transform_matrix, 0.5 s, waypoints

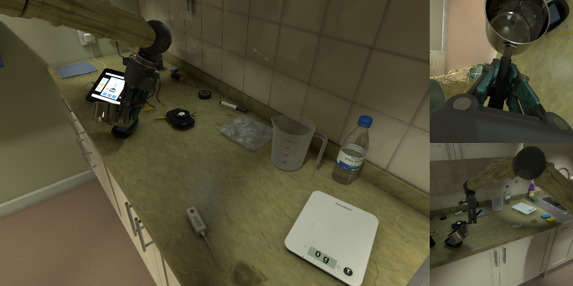R 800 -336 165, -9 45 -89, 42 -79 -45, 19. Camera 62 -501 570, 79 -11 -60, -13 -99 1
matrix: 0.903 0.419 -0.092 0.800 0.413 -0.792 0.451 -0.336 0.116 -0.445 -0.888 0.165; gripper: 0.019

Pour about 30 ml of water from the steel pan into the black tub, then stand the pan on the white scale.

matrix: 0.905 0.417 -0.078 0.801 0.405 -0.793 0.456 -0.335 0.128 -0.445 -0.887 0.166; gripper: 0.000
